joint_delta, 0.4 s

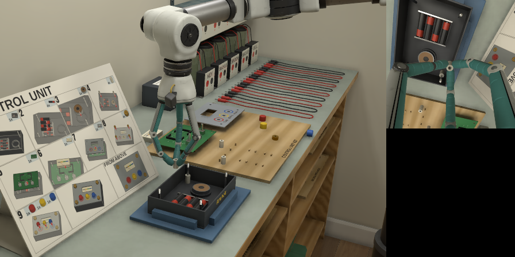R joints 80 -4 -93 61 -98 84 -101, 513 188 95, -1 -1 -100, 97 -23 -1, 7, tips 0 -11 198, 8 5 199, -9 5 199. Torso joints 458. Base. Camera 45 1179 616, 37 -85 -37, -91 -41 5

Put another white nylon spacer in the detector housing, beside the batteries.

R492360503333498493507493t500509497i489492495m511492495 B500500500
